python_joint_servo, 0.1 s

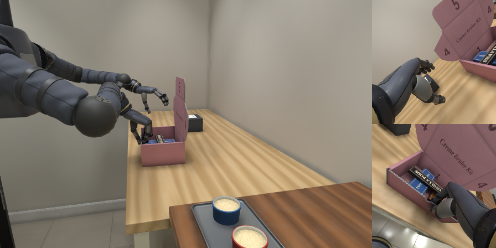R joints 63 26 -84 118 28 -94 86, 468 -26 68, 0 0 -100, 100 1 0, 0, tips 16 38 124, 21 50 125, 5 49 125, -12 48 122, -27 48 108. L joints 48 71 -60 114 48 -26 29, 569 249 148, 39 -21 -90, -79 42 -44, 84, tips 15 3 124, 22 -96 125, 4 -97 126, -13 -97 121, -27 -97 106. Torso joints 719. Base. Camera 404 -914 357, 25 94 -25, 96 -26 0
right.servo_j([1.096, 0.454, -1.474, 2.059, 0.489, -1.633, 1.505])
right.gripper.move(0.000)
right.move_thumb(0.016, 0.038, 0.124)
right.move_index(0.021, 0.050, 0.125)
right.move_middle(0.005, 0.049, 0.125)
right.move_ring(-0.012, 0.048, 0.122)
right.move_little(-0.027, 0.048, 0.108)
left.servo_j([0.839, 1.238, -1.046, 1.992, 0.842, -0.448, 0.514])
left.gripper.move(0.084)
left.move_thumb(0.015, 0.003, 0.124)
left.move_index(0.022, -0.096, 0.125)
left.move_middle(0.004, -0.097, 0.126)
left.move_ring(-0.013, -0.097, 0.121)
left.move_little(-0.027, -0.097, 0.106)
torso.move(0.719)
base.move(0.000, 0.000, 0.000)

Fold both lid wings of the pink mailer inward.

right.servo_j([1.095, 0.453, -1.474, 2.057, 0.489, -1.633, 1.505])
right.move_thumb(0.020, 0.078, 0.101)
right.move_index(0.018, 0.025, 0.112)
right.move_middle(0.005, 0.039, 0.119)
right.move_ring(-0.011, 0.041, 0.118)
left.servo_j([0.856, 1.217, -1.056, 1.972, 0.855, -0.452, 0.495])
left.move_index(0.021, -0.097, 0.125)
left.move_ring(-0.013, -0.097, 0.122)
